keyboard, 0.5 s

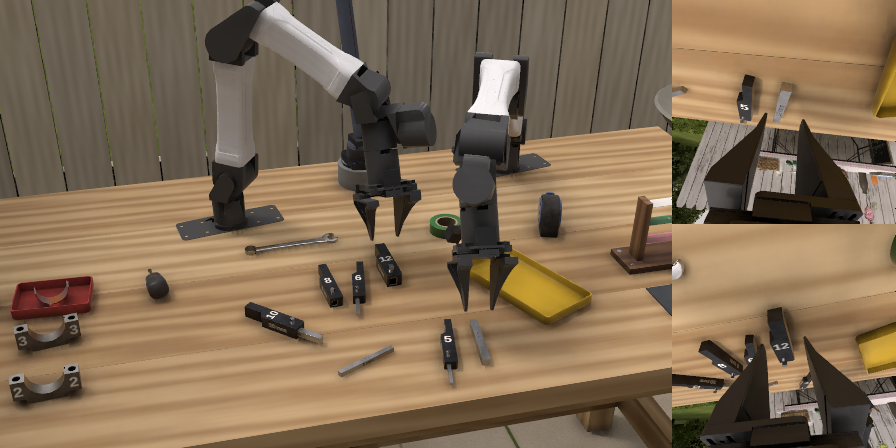R 72 788 1348, 11 91 -39, 97 -1 24, 44. L 207 791 1131, 3 83 -56, 100 0 6, 38. Camera 840, -1 50 87, 100 2 0

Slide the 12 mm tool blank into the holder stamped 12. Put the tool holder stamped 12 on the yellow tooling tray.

R> a1 f4 s1 j1 L> f11 w3 i1
